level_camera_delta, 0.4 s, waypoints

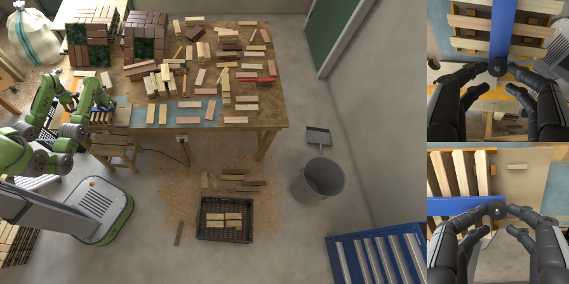R -652 1238 858, 0 100 0, 100 0 3, 27, tips 18 -21 147, 18 22 147, -18 21 147, -18 -21 147. L -876 1238 867, 0 100 0, 11 0 -99, 27, tips 18 21 147, 18 -23 148, -18 -21 146, -18 21 147. Base. Camera 2091, 1 89 45, 100 -2 0

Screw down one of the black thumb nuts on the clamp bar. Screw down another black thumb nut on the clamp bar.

R506500501500460500481t500518493i500475490m500477490r500523490 L502501494500461500480t500486494i500522491m500519493r500481492 B500500500
